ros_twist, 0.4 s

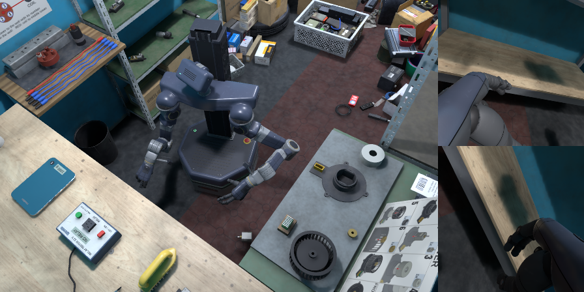R 441 -268 412, 8 -37 -93, 100 2 7, 34, tips 15 22 124, 24 71 125, 6 71 126, -10 40 66, -21 39 59. L 437 215 541, -7 -82 -57, -100 9 0, 96, tips 15 12 123, 23 -106 124, 6 -106 125, -10 -40 67, -22 -39 60. Base. Camera 1137 572 2060, -51 -25 -82, -30 95 -10

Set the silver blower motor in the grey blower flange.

right_twist: {linear: {x: 0.000, y: 0.000, z: 0.000}, angular: {x: 0.00, y: 0.00, z: 0.00}}
right_gripper: {position: 0.033}
right_thumb: {thumb_x: 0.000, thumb_y: 0.000, thumb_z: 0.000}
right_index: {index_x: 0.000, index_y: 0.000, index_z: 0.000}
right_middle: {middle_x: 0.000, middle_y: 0.000, middle_z: 0.000}
right_ring: {ring_x: 0.000, ring_y: 0.000, ring_z: 0.000}
right_little: {little_x: 0.000, little_y: 0.000, little_z: 0.000}
left_twist: {linear: {x: 0.010, y: 0.004, z: -0.044}, angular: {x: 0.17, y: 0.02, z: 0.03}}
left_gripper: {position: 0.095}
left_thumb: {thumb_x: 0.000, thumb_y: -0.008, thumb_z: 0.002}
left_index: {index_x: 0.000, index_y: 0.010, index_z: 0.004}
left_middle: {middle_x: 0.000, middle_y: 0.009, middle_z: 0.000}
left_ring: {ring_x: 0.000, ring_y: 0.000, ring_z: -0.003}
left_little: {little_x: 0.000, little_y: 0.000, little_z: 0.000}
cmd_vel: {linear: {x: 0.000, y: 0.000}, angular: {z: 0.000}}
